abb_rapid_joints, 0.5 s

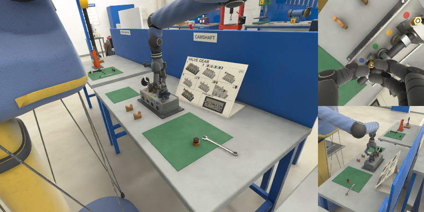R joints 82 22 -102 112 -79 -13 149, 608 5 151, 0 0 -100, 86 51 0, 2, tips 0 -14 159, 15 14 161, -15 5 157. Torso joints 878. Camera -11 -726 539, 56 68 -47, 74 -67 -10
MoveAbsJ [82.3,21.6,-102.3,111.7,-79.0,-12.7,149.1], vmax, fine, tool0;
g_MoveTo 1.6;
Set_thumb [0.0,-14.5,158.6];
Set_index [15.2,14.3,161.3];
Set_middle [-15.2,5.1,157.4];
Set_torso [877.6];

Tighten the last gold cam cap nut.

MoveAbsJ [82.1,21.7,-101.9,111.7,-79.1,-12.6,157.1], vmax, fine, tool0;
g_MoveTo 10.5;
Set_thumb [0.0,-18.1,158.7];
Set_index [15.2,16.6,160.3];
Set_middle [-15.2,14.2,158.8];
